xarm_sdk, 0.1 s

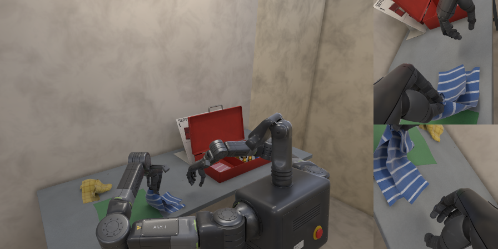R 490 19 87, 0 -1 -100, 85 52 -1, 27, tips 15 26 124, 21 68 126, 4 68 125, -13 69 122, -28 70 109. L 500 229 127, 0 0 -100, -61 79 0, 0, tips 12 -36 125, 17 -49 125, 4 -49 126, -13 -47 122, -27 -49 109. Base. Camera -382 650 782, 78 -52 -34, -56 -83 -1
right.set_servo_cartesian([490.4, 18.6, 87.0, -179.6, 0.4, 121.6])
right.set_gripper_position(242)
right.move_thumb(14.9, 25.7, 124.3)
right.move_index(21.1, 67.9, 125.7)
right.move_middle(3.7, 68.3, 124.9)
right.move_ring(-12.9, 68.5, 121.6)
right.move_little(-28.0, 70.1, 109.1)
left.set_servo_cartesian([500.1, 229.1, 127.4, -179.9, 0.0, -142.1])
left.set_gripper_position(0)
left.move_thumb(12.2, -36.3, 125.1)
left.move_index(17.2, -49.3, 125.0)
left.move_middle(3.8, -49.5, 126.2)
left.move_ring(-12.5, -47.3, 121.7)
left.move_little(-27.2, -49.1, 109.2)
base.move(0.0, 0.0, 0.0)

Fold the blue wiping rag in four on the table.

right.set_servo_cartesian([483.8, 48.0, 76.8, -180.0, 0.4, 115.8])
right.move_thumb(14.9, 25.2, 124.3)
right.move_index(21.1, 67.5, 125.3)
right.move_middle(3.7, 68.5, 124.9)
right.move_ring(-12.9, 68.3, 121.6)
right.move_little(-27.9, 70.0, 109.1)
left.set_servo_cartesian([500.0, 229.6, 126.9, -179.9, 0.0, -142.0])
left.move_thumb(17.4, -62.4, 114.7)
left.move_index(19.6, -35.1, 118.6)
left.move_middle(4.7, -41.3, 121.8)
left.move_ring(-12.5, -48.0, 121.7)
left.move_little(-27.5, -49.4, 109.2)
